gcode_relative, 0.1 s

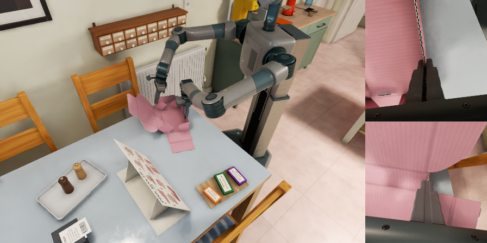R 700 -114 99, 23 1 -97, 2 -100 0, 0. L 522 27 50, -1 0 -100, -100 -2 1, 3. Base. Camera 835 1104 1100, -19 -69 -70, -97 24 2

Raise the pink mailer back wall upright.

T1 G91 G1 X-8.7 Y-1.1 Z-2.4
T2 G91 G1 X0.0 Y0.0 Z0.0 A0.0 B0.0 C0.0 S0.0
